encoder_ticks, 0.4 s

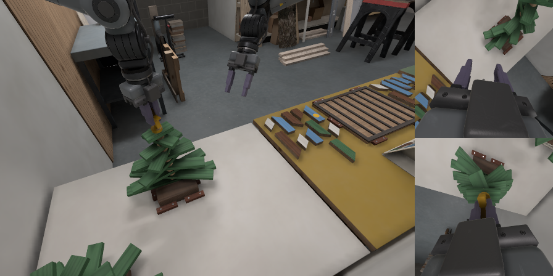R joints 87 -2 -114 114 -69 -12 135, 259 33 363, 0 0 -100, 94 -35 0, 14. L joints -56 62 -72 139 71 -12 7, 30 230 343, 55 -12 -82, -20 -98 0, 52. Torso joints 682. Base. Camera 610 333 696, -66 -26 -70, -31 95 -6
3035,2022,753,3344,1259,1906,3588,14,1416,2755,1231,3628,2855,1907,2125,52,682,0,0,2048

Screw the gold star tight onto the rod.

3001,2035,777,3337,1224,1886,3901,54,1418,2754,1232,3625,2853,1906,2128,52,683,0,0,2048
